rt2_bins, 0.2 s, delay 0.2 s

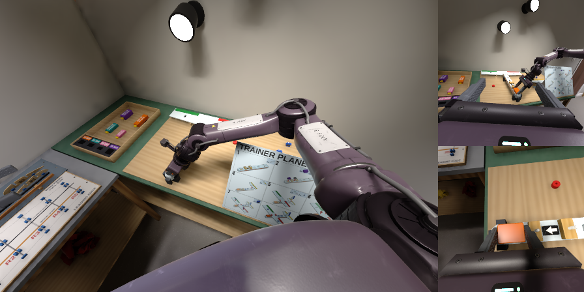R 530 53 78, 36 43 -83, 76 -64 0, 56. L 448 398 327, 48 -88 -7, -87 -48 10, 110. Base. Head -20 50. Camera 123 -25 659, 60 -22 -77, -35 -94 0

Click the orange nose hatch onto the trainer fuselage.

0 127 128 128 129 127 128 174 127 128 129 128 128 128 0 128 128 128 128 128
